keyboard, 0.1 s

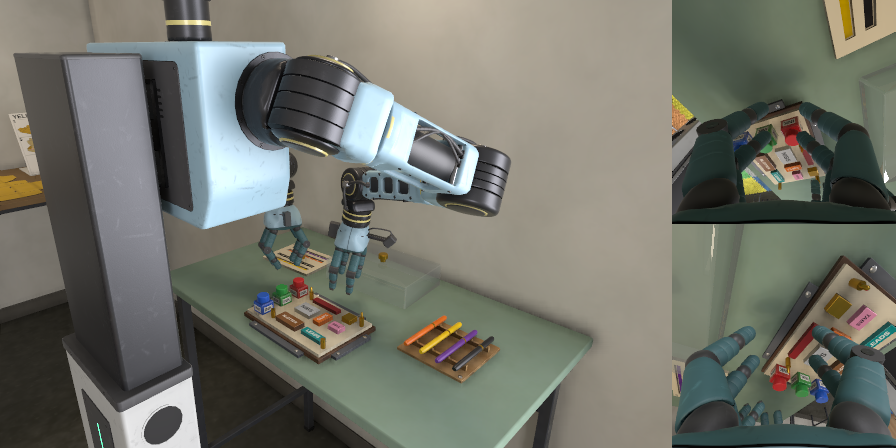R 20 479 946, -15 99 4, -27 0 -96, 58, tips 19 -37 131, 19 37 131, -19 37 131, -19 -37 131. L -121 474 1029, 4 99 -12, 92 1 38, 31, tips 19 23 131, 19 -24 131, -19 -23 131, -19 22 130. Base. Camera 557, 0 35 94, 100 0 0

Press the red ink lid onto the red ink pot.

R> a15 r1 w10 L> d6 w23 q4 x1
